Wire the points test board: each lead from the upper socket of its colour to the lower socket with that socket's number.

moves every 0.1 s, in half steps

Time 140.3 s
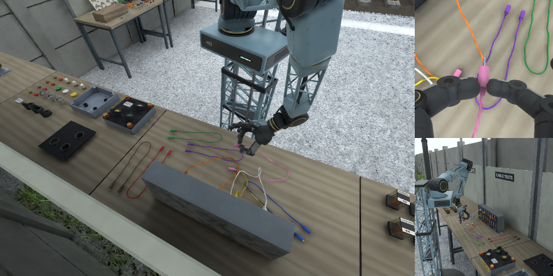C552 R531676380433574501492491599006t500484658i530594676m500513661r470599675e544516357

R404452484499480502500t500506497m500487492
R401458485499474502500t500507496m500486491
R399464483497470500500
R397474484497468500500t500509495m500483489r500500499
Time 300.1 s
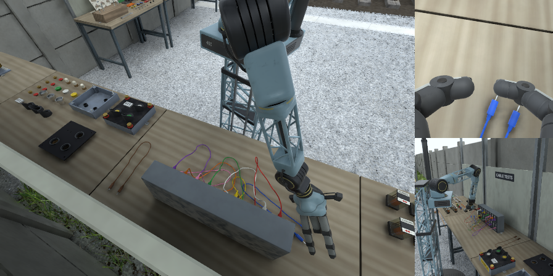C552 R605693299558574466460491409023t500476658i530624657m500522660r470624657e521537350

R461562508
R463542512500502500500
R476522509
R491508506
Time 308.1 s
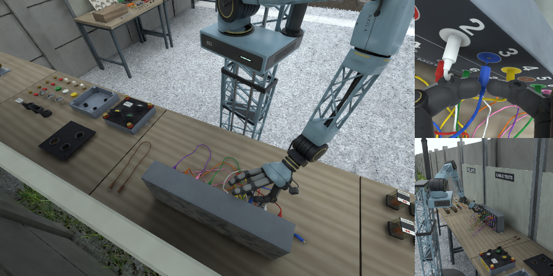C552 R537673314432559457429434522006t500484659i530602674m500513661r470595676e596521373

R495498494t500518488m500473481
R496498492
R502500501
hold
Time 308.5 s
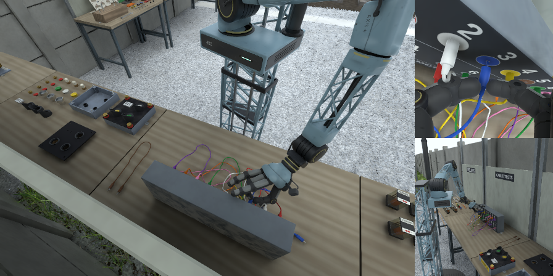C552 R537673313432559457429434522006t500484659i530602674m500513661r470595676e596521373

hold
hold
hold
hold
hold
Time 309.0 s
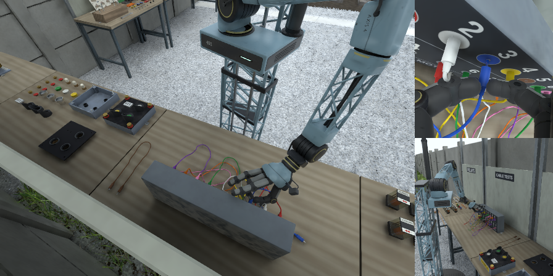C552 R537673313432559457429434522006t500484659i530602674m500513661r470595676e596521373

hold
R498496499500502500500
R497496498
R495498496498502499500
R494502498
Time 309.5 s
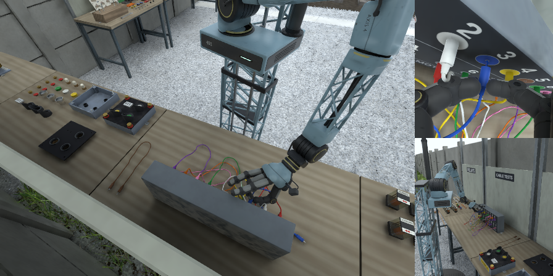C552 R537673313431559458429434523006t500484659i530602674m500513661r470595676e595521373

R495500496
R498498496
R498498496
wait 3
R496498495t500519487m500471480
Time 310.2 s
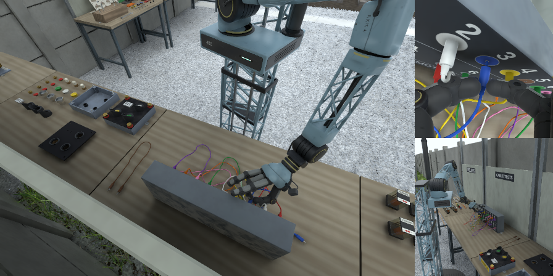C552 R536673313431559458429434523006t500484659i530602674m500513661r470595676e595521373

R494498491t500520487
R494498488m500471479
R493498490m500471480
Rt500515490m500478486r500508497
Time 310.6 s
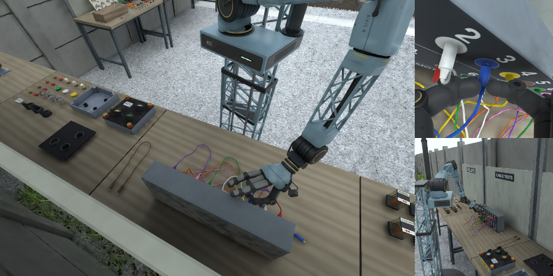C552 R536673312432559458429434523005t500484659i530602674m500513661r470595676e595521372

Rt500505495i500512492m500492494r500520489
Rt500498499i500518487m500503499r500523487
Rt500497498i500518487m500505499r500518488
Rt500497499i500511492m500506500r500514489
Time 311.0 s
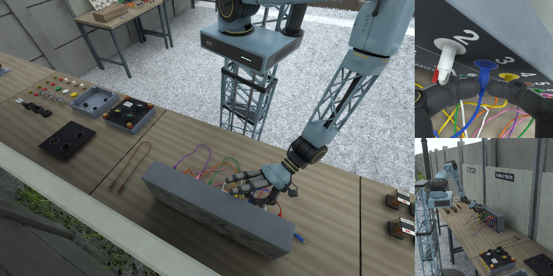C552 R536672312432559457429434523008t500483658i530615665m500514659r470616664e594521372

R498500496m500504501
Rt500498500i500505495m500501500
Rt500498500i500505495
R500500500499506502500m500499500
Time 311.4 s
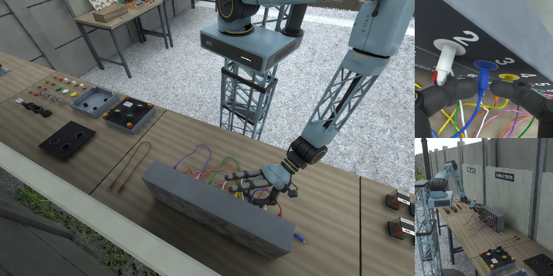C552 R536673311432559457428434523014t500480657i530622659m500518660r470624657e594521372

R499502504499512502500
R501506508499516502500
R499508512499518502500t500501501m500499500
R496510512499518502500t500505501m500495500
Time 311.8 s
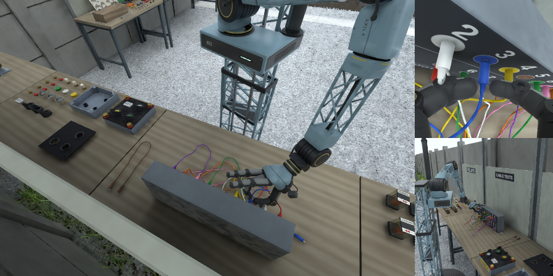C552 R536673313427558463432433530014t500480657i530624657m500517660r470624657e593523371

R494512511497514500500
Rt500505500m500495500
R498502503t500504500m500495500
Rt500504500m500495500
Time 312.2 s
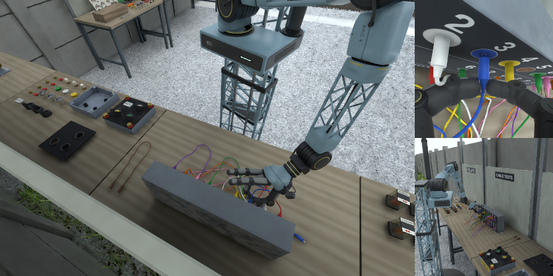C552 R535675315425557467434434535004t500484658i530624657m500512660r470624657e592525370

Rt500502498i500500501m500495497r500499500
Rt500509494i500496504m500484490r500495505
Rt500516489i500493506m500475482r500493506
Rt500518488i500493506m500472480r500492506
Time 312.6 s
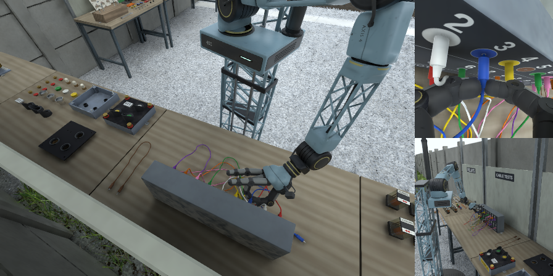C552 R535675315425557467434433535001t500485657i530622660m500510660r470621660e592525370

Rt500516490i500492506m500475483r500492506
R497500498t500513493i500492506m500480487r500492506
R495500494t500509495i500492506m500485491r500492505
R492500491i500492505m500486492r500492505
